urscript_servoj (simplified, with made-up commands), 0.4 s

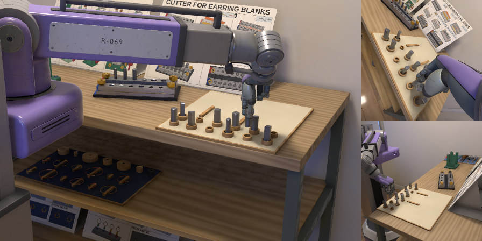R joints 51 83 87 37 -79 -87, 493 -370 86, 0 0 -100, 87 50 0, 9, tips 15 37 122, 24 61 123, 6 60 123, -8 29 69, -17 31 61. Torso joints 702. Base. Camera -864 -854 626, 83 42 -37, 45 -89 1
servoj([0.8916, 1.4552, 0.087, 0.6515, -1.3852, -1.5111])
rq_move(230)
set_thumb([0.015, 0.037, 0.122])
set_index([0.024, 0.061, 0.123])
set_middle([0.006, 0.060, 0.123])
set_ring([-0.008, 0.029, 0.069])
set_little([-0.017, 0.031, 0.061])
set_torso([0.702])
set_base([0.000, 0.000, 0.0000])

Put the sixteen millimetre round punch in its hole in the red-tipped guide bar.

servoj([0.8913, 1.4613, 0.087, 0.6500, -1.3896, -1.5096])
rq_move(255)
set_thumb([0.015, 0.043, 0.120])
set_index([0.024, 0.059, 0.123])
set_middle([0.006, 0.054, 0.121])
set_ring([-0.008, 0.029, 0.066])
set_little([-0.016, 0.031, 0.059])
